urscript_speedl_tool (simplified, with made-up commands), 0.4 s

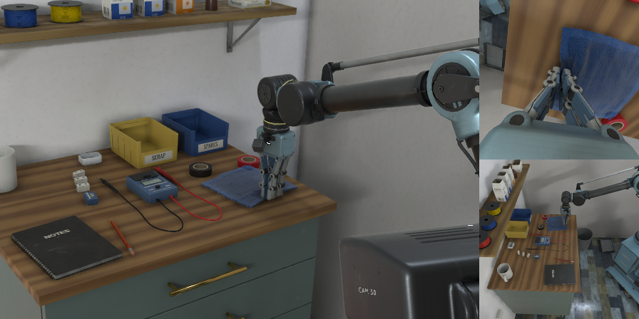R 107 701 1533, -1 100 0, -70 -1 71, 7. Camera 723, 1 38 93, 100 -4 0

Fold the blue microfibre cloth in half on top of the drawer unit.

speedl(in_tool([0.001, -0.005, -0.026, 0.00, 0.00, 0.00]), a=5)
rq_move(238)
